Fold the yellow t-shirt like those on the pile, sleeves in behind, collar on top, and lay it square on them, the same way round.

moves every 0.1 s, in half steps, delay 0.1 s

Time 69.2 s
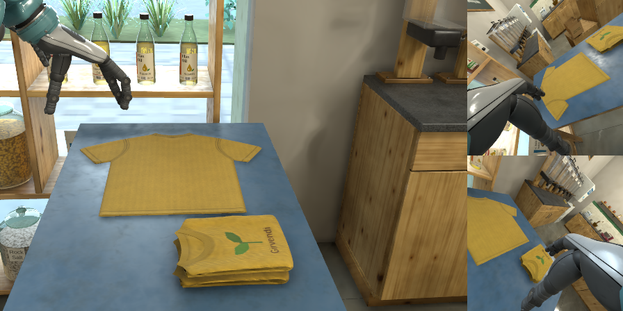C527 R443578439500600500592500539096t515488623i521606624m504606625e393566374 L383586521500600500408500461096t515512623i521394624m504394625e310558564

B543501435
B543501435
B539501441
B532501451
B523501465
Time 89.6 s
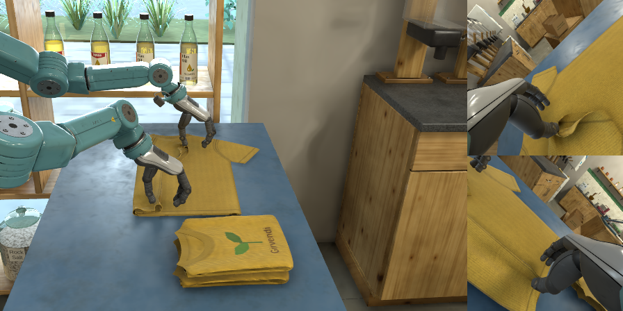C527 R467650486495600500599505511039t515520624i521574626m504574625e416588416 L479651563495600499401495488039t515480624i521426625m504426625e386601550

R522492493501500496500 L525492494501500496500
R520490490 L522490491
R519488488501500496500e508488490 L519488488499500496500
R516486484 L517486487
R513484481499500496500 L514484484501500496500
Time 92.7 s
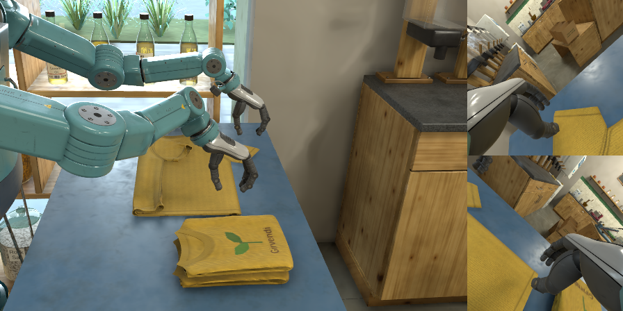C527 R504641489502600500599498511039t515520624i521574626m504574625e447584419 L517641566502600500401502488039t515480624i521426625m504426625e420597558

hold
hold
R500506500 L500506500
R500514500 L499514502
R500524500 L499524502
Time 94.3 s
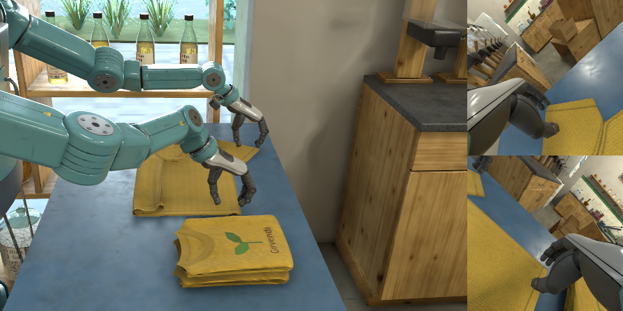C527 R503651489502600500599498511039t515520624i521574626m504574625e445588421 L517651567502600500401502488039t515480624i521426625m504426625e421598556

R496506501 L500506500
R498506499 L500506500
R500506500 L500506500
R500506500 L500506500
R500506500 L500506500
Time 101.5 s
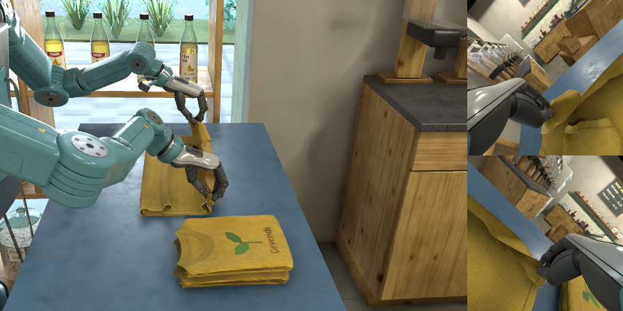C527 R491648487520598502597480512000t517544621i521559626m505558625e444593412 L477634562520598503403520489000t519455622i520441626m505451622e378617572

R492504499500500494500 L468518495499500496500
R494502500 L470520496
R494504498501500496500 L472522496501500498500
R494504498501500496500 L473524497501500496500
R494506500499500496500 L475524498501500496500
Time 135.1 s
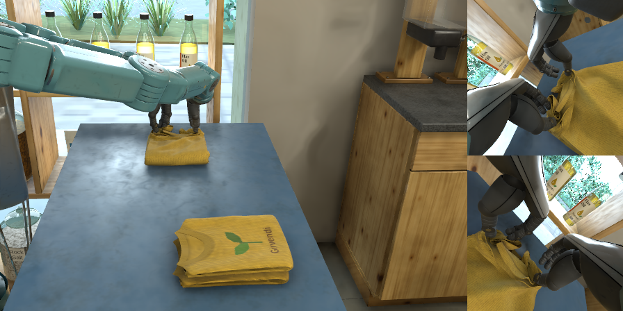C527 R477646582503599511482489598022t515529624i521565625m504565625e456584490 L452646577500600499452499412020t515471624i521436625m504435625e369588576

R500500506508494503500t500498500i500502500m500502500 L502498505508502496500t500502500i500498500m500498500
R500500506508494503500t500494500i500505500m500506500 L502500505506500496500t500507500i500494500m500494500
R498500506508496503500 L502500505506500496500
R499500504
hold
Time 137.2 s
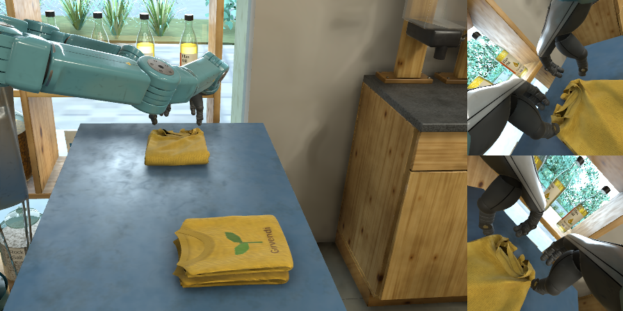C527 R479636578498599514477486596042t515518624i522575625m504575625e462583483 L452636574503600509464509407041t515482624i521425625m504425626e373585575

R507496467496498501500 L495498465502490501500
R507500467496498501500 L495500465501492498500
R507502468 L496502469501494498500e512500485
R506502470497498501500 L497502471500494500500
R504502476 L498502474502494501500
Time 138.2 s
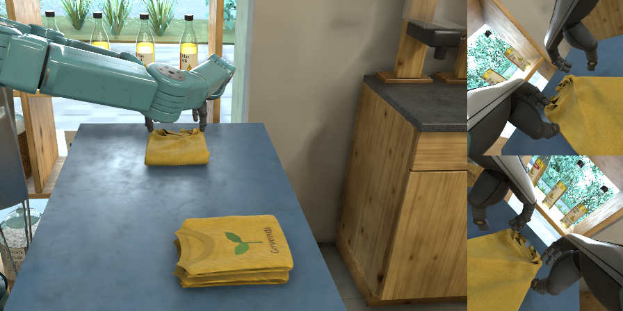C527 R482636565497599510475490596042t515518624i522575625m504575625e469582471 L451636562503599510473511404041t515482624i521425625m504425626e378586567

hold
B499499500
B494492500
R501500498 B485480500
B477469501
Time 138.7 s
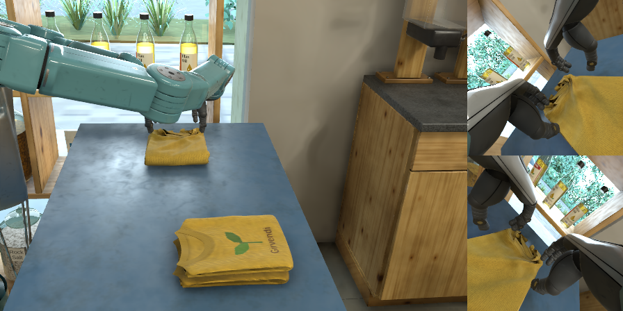C527 R482636563497599510475490596042t515518624i522575625m504575625e469582470 L451637560503599510473510404041t515482624i521425625m504425626e378586566

B473464501
B474466500
B481474500
B491487500
hold
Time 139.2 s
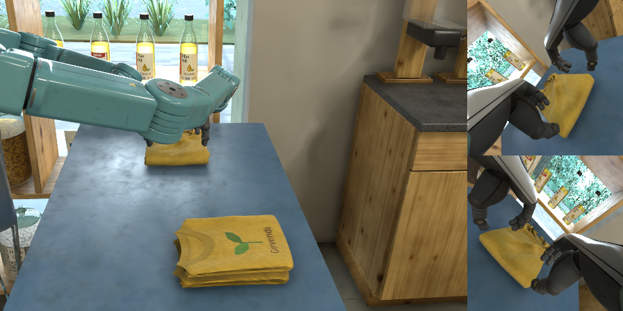C527 R485636542497599510475489596042t515518624i522575625m504575625e472582449 L454636538503599511473511404041t515482624i521425625m504425626e380586545

hold
L499500502
hold
hold
hold
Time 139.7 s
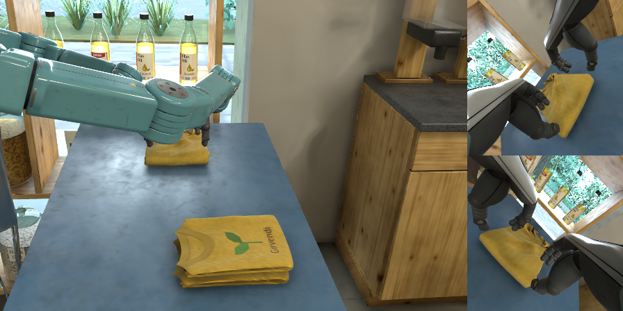C527 R485636542497599510475489596042t515518624i522575625m504575625e472582448 L454636539503599510473511404041t515482624i521425625m504425626e381586544

R500506500 L500506500
R498514499 L499514497
R496522501 L499522497
R496528501502500501500 L498528499
R496530501 L498530499
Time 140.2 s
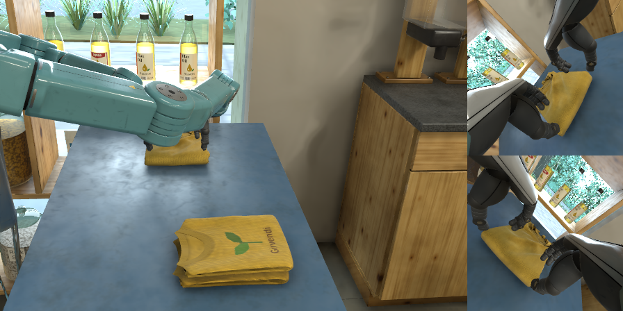C527 R484639542497599510475489596042t515518624i522575625m504575625e471584448 L453640539503599510473511404041t515482624i521425625m504425626e380588544

R496532501 L498532499503500499500
R496532501 L496532499
R496530501 L498530499
R497524501503500499500 L499524497
R497518501 L499518497
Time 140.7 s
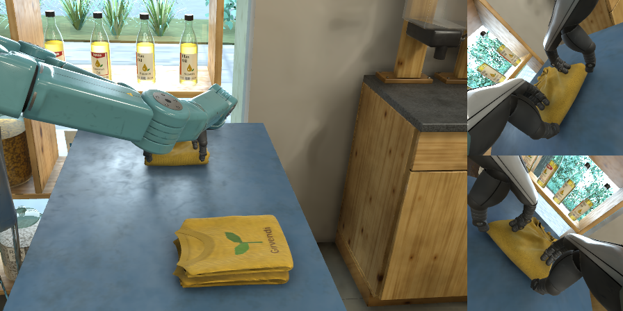C527 R483648543497599511475489596042t515518624i522575625m504575625e469588449 L453648538503599511474512404041t515482624i521425625m504425626e380592541

L500510500
hold
R500500500
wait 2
R500502500
R500504500 L500504500
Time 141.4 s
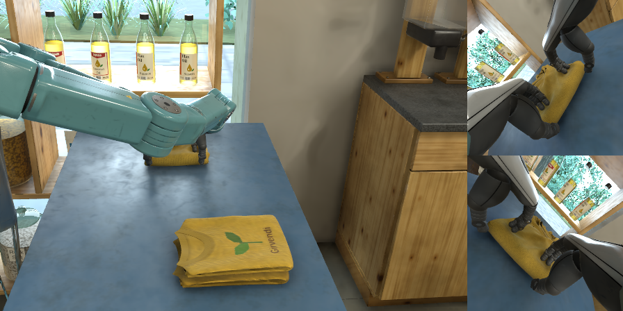C527 R483649543497599512475488596042t515518624i522575625m504575625e468589449 L453650538503599511473512404041t515482624i521425625m504425626e379593541

R500506500 L500506500
R500506500 L500506500
R500506500 L499506502
R499508502 L499508502
R499508502 L499508502
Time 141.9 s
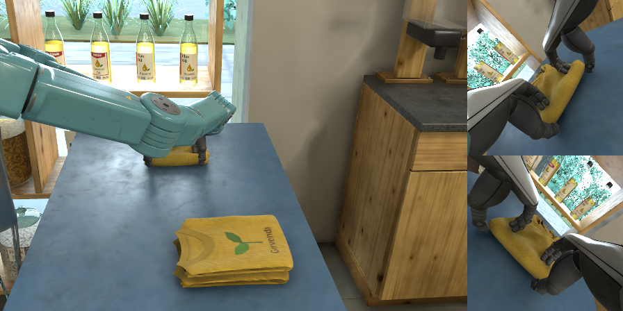C527 R483651543497599512475488596042t515518624i522575625m504575625e468590450 L453651538503599512473512404041t515482624i521425625m504425626e379593540

R499506502 L500506500
R500506500 L500506500
R500508500 L500508500
R500508500 L502508501
R499506502i499500500 L502506501m500499500
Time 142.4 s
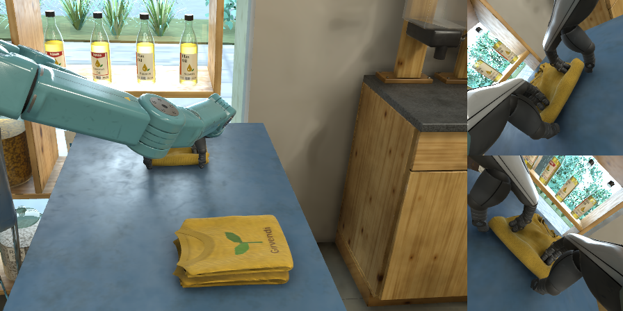C527 R483653543497599512475488596042t515518624i522575625m504575625e467591451 L453653539503599512473512404041t515482624i521425625m504426625e379594540

Rm500500501
R500506500 L500504500
Lm500499500
Rt501501500m500499500 L499506502t500499500i500501500m500499500
R500506500t501503500i500499500 Lt500497500i500502500m500501500
R501506503t501511498i500494499m500496499 L501504504t501488498i500507499m500504499
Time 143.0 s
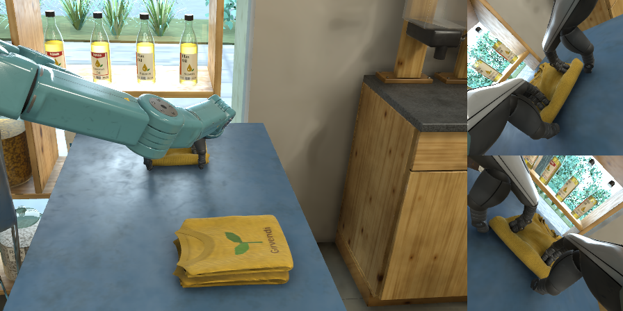C527 R482653543497599512475487596041t515518624i521575625m504574625e466591451 L453653539503599512473512404042t515482624i521425625m504425625e379595539

R501506504t500501500i500499500m500499500 L502504505t501480496i500513498m500507499
R499504504t500510498i500493499m500496499 L502504505t502470490i499520494m500511497
R499504502t500499501i500499501m500498501 L501504503t502474490i499520494m500511497
R499504504m500500501 L501504504t502481493i500516495m500510498
R501506504t501512497i500492498m500496499 L501504504i500514496m501508499
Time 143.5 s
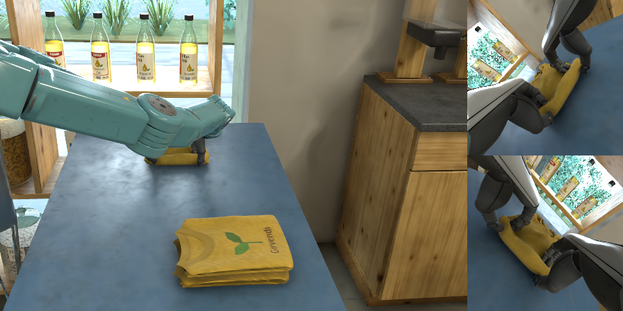C527 R482653544497599513475487596028t515527623i521570625m504570625e466591452 L453653540503599512474512404006t516458619i520438623m504435623e379594540

R499506504t502528491i500482495m500490497 L501504504t501487495i500513496
R499506504t503533487i499479493m500488497 L501506504i499514496m500507499
R501506503i499483494m501490497 L501506504t500490497i499511497m500506499
R501506503i499484494m501492498 L502506507t501488495i499512496
R501506504t502520491i500483494m500491498 L502506507t501488495i500512496m500506498
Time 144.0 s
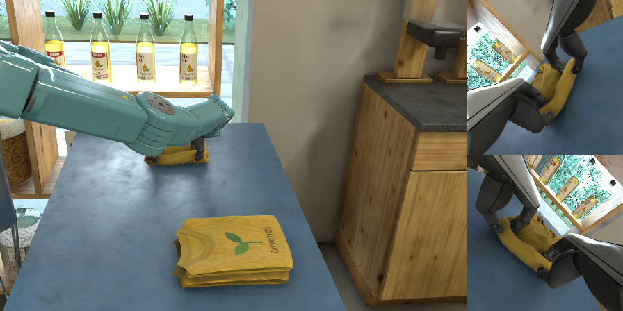C527 R482653545497599513475487596005t516542620i520561623m504563623e465591454 L453653540504599512474512404004t517459621i520440624m504439624e379594540

R501506504i500482494 L500506506t502480491i500517494m500508497
R501506504t503522490i499481493m500490497 L500506506t502478490i500518493m500509497
R499506504t502523489i499480493m501490497 L501506509t502476489i499519492m501509497
R498506506t503524488i499480492m501490496 L501506509t502475488i498520491m501509496
R500508506t503525488i499479491m500490496 Lm501510496
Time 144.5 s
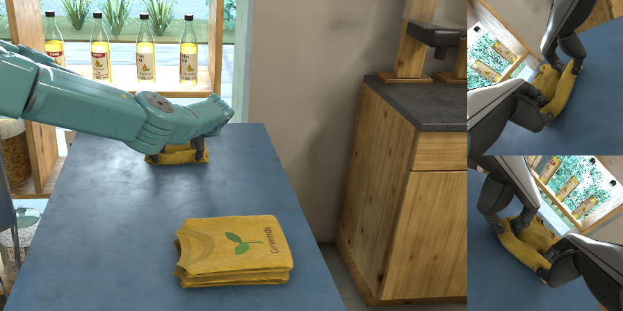C527 R482653546497599512475487596004t517541621i521560624m504560624e464591455 L454653541504599512473512404003t517459621i522441624m504441624e379594540

R498506506m500490496 L499506508i500521491
Lt503475487
Rt502526487m501490496 Li502522491
Ri497479491 Lt502474487m500510496
hold
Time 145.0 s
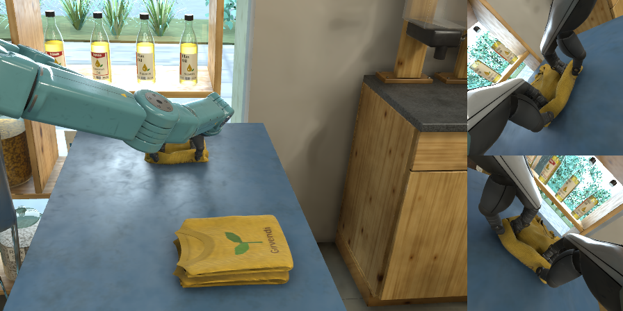C527 R482653547497599512475487596004t518541621i523560625m505559624e464591456 L454653542504599512473512404002t517459621i521441625m505442624e379594540

Rm500489496 L501508503i499522490
Lt502473487m500511496
Rt503527487i501478491
Rm500490495 Li502523490m501511495
Ri498478490m500489495 Lt504473486
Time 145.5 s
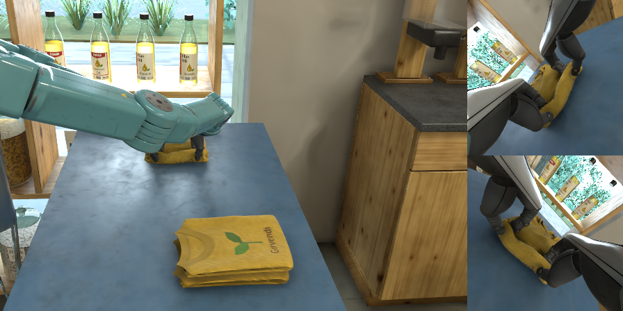C527 R482653547497599512475487596003t517541622i521560625m505558625e464591456 L454653542504599512473512404002t516458622i517441625m504442625e379594540

Rt501529486 Lt504472486
Rt501530485i491481491m500488495 Li503523490
hold
Rt502530485i493479491
Ri501477490 L499508504i501524489
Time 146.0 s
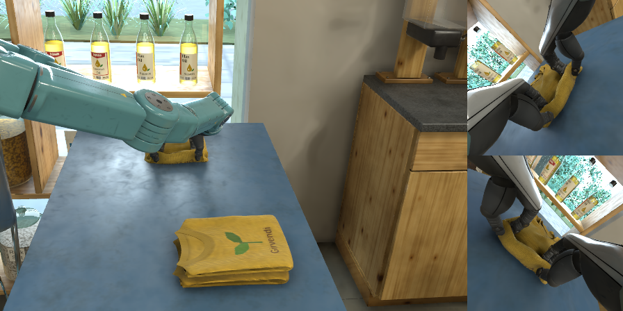C527 R481653547497599512475487596003t515540622i518559625m504558625e464591456 L454653542504599512473512404002t516458622i519441625m505442625e379594540

Lt503472485m500512495
Rt502531484i493479490m501488494
hold
Rt502531484
R500506500 L499506504
R501502503497500501500 L498500506499498502500
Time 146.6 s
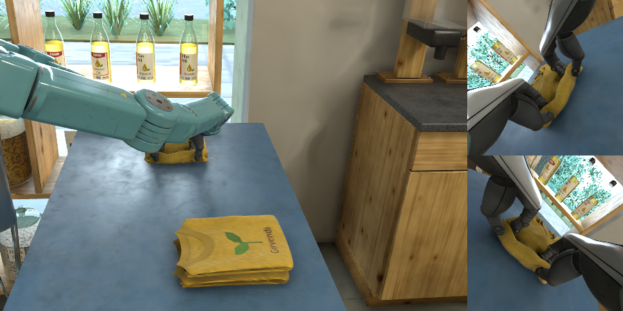C527 R481653547497599512475487596003t518540623i525558625m505557625e464591456 L454653542504599512473512404002t517458622i519441625m504443625e379594540

R501496504 L500496506
R500492506 L499490508
R500486506 L499486508t503471485
R497482508i495478490 L499482508
R499480508 L499480508
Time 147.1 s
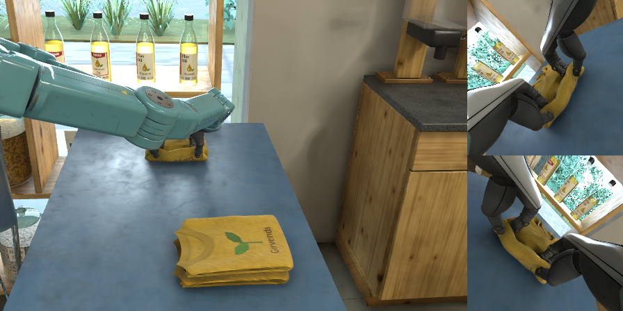C527 R482651548497599511475488596003t518540623i525558625m505557625e464589457 L454650544503599511474512404001t517458622i519441625m504443625e379593541

R499478508i497477489 L499478508503500499500i501525489
R500476511502502501500m500489495 L499478508m500512494
R500476511 L499476508i501525489
R500474511502500501500 L499474510502500501500
R498472512i500476489 L498472512m501512494
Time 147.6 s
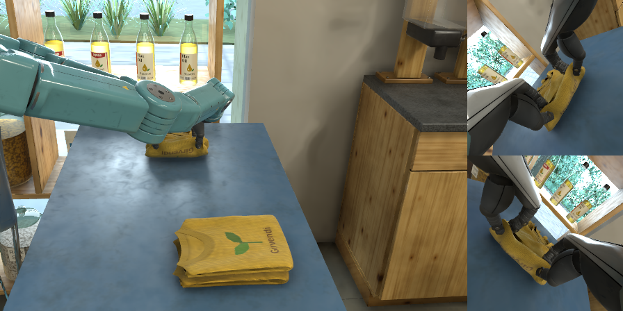C527 R481645551496599512475487596002t516540623i520559625m505557625e465587458 L454644546503599513474513404001t516458622i519441626m503443625e378591544

R498470512502500501500 L498470512503500499500
R498468512504500501500 L498470512503500499500
R500466511504500501500 L498468512504500499500
R500466513504500501500 L498466512e502478513
R500464513 L498464512503500499500
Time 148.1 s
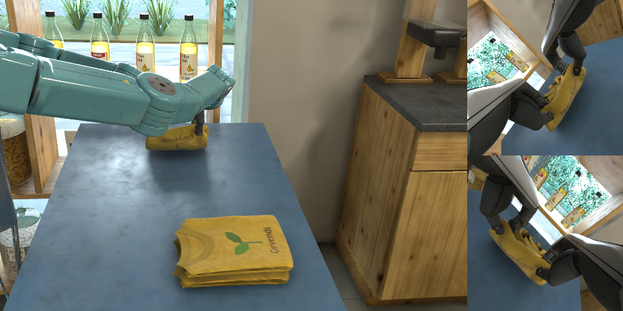C527 R481636554496599515475485596003t517540623i520559625m505557625e465584459 L453636550504599516474516405001t516458622i519441626m503443625e378588548

R500464513504500501500 L497464514504500499500
R500462513504500501500 L497462514504500499500
R500460513504500501500 L498460512504500499500
R500460513504500501500 L498460512504500499500
R498460512506500500500 L498460512504500499500
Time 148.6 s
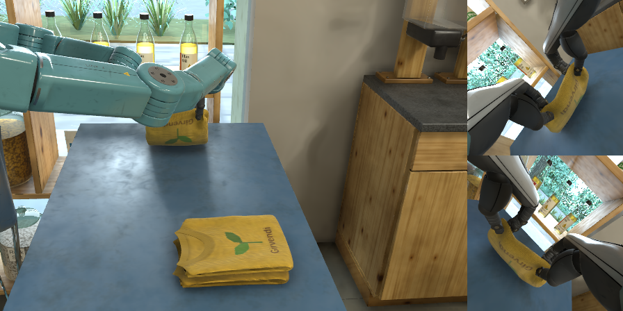C527 R481626557495598518475481595002t517540623i521559625m505557625e466580461 L453626553505598519474520405001t516458622i519441626m503443625e377582551

R498460512506500500500 L497458509504500499500i500525488
R499460510504500501500 L497458509504500499500
R497458509504500501500e506478500 L495460509504500499500
R495458507506500502500e510478497 L495460509505500498500t502470484e500474511
R496460505 L496460505504500499500
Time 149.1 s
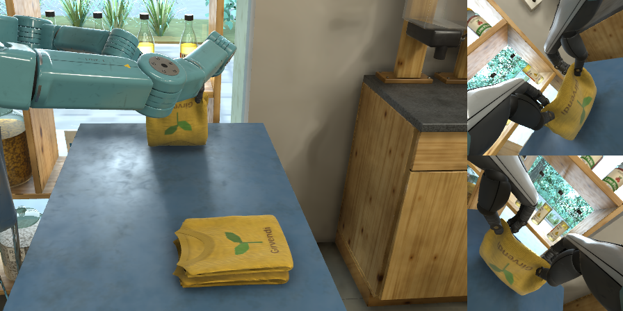C527 R480615561494597522475477594002t517540623i521559625m505557625e467575461 L452615556506597523474524406001t518459623i522441626m503443625e377578554

R496460505504500501500 L494460504504500499500
R494462504504502501500 L494462504m502513494
R493464502 L492462504503500499500
R492464497502504501500 L493464502503504499500
R494466494502506501500 L491466501502508501500
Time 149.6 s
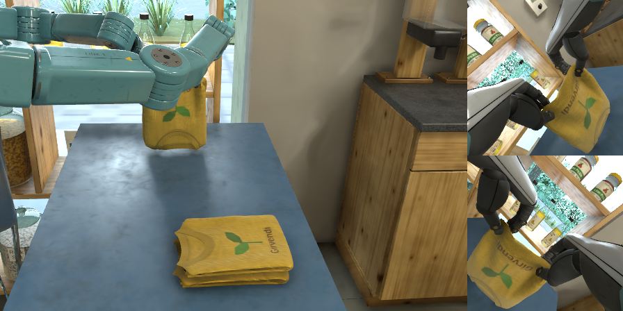C527 R479605562493597525477474594002t517540623i521559625m505557625e469571460 L450604557507596526474527407001t518458623i523441626m504443626e376572556

R493466491502510501500 L489466500502510501500e487476519
R489468488500514500500 L489468502500512500500e484466522
R488470485500516500500 L489470500500516500500e479464524
R487472483500518500500 L487472500500518500500e477474524
R486474480500520500500 L485476499500520500500e472484524
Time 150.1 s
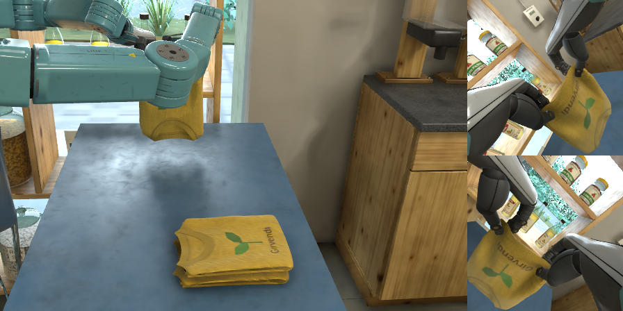C527 R476596558496596527488473596002t516540623i521559625m505557625e473567454 L447596557510596526463528411001t518458623i523441626m504443626e372565561

R484476478500522500500 L485476499500522500500
R483478475500522500500 L484478499500522500500
R482482473499524502500 L484480497500524500500
R481482470499524502500 L484482497500524500500
R479484469500526500500 L485484495499524502500
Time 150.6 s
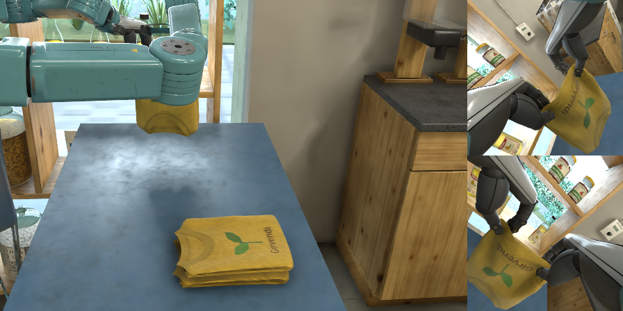C527 R472590552502596527507473596003t516540623i521559625m505557625e477563446 L444590557515596523446528421001t518458623i523441626m504443626e364562568

R477486469500526500500e508484482 L484486492499526502500
R476488471500524500500 L484488492498526499500
R476488471500524500500 L484490492498524499500
R474490470499524502500 L484492492500522500500
R475492468499522502500 L485494488500522500500
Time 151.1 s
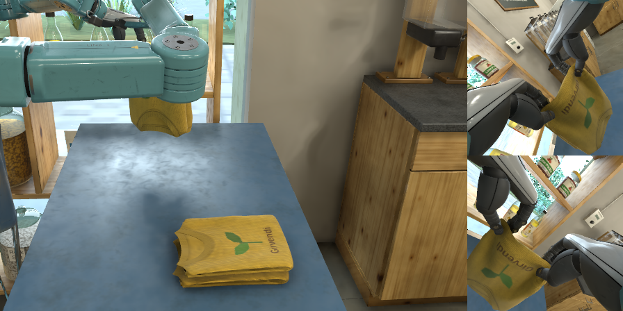C527 R466587544508596526529473592003t516540623i521559625m505557625e479560441 L439587555520596519430527435001t519458623i523441626m504443626e355562573

R477494469500520500500t504531484 L485496488500520500500
R476496471498520499500 L483496488500520500500
R474496472498518499500m500488494 L483496488500518500500
R473498474500516500500 L483498488500516500500
R475498474500516500500 L484498486499516502500
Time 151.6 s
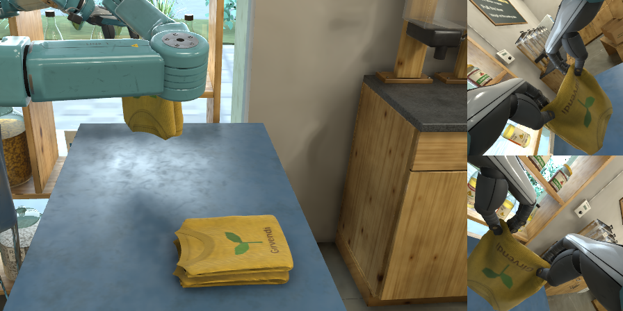C527 R460586536513596524545473585003t515540623i521558625m504557625e479559440 L435585551523596515419528448001t519458622i523441626m504443626e348562576

R477500475498514499500 L484498486499514502500
R476500477498512499500e497488508 L486500487500512500500
R478500479499510502500 L486502487498510499500
R479500480500508500500 L486500487498508499500
R481500481500508500500 L486500487500506500500
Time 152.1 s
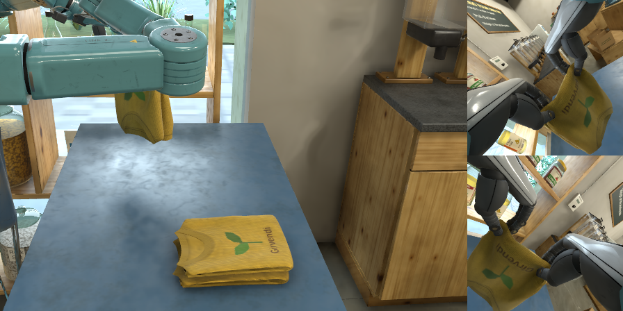C527 R454585529515596522554473580003t515540623i521558625m504557625e479558442 L431585547524596512414527458001t519458623i523441626m504443626e343562577

R483500481498506499500 L486500487500506500500
R483500483498504499500 L486500487500506500500
R484500484500504500500 L488500487
R486500487 L489502488500502500500
R488502487500502500500 L489502490500502500500
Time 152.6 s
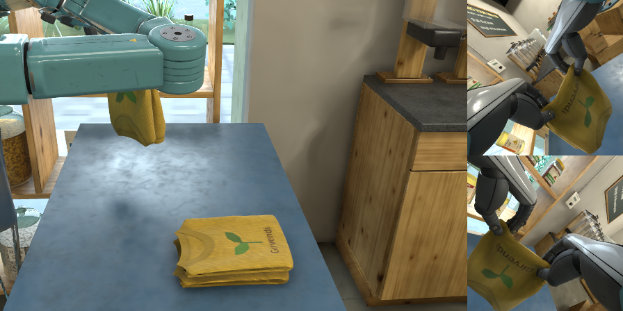C527 R449585525517596522558473577003t515540623i521558625m504557625e478558443 L428585544525596511412528461001t519458623i523441626m504443626e341563578

R489502490 L489500490
R488500492 L491500490
R492500493 L493500491
hold
hold
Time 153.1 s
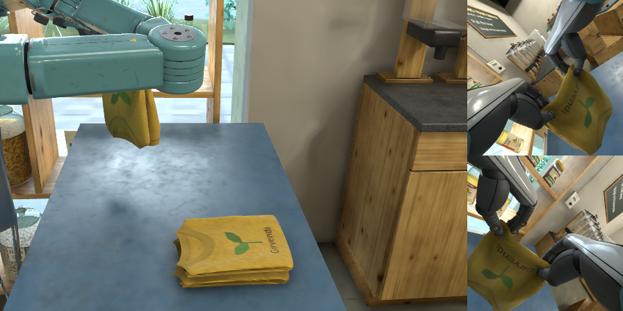C527 R447586522517596521558473577003t515540623i521558625m504557625e478558444 L425586541525596511412528462001t519458623i523441626m504443626e341563578

hold
hold
hold
hold
hold
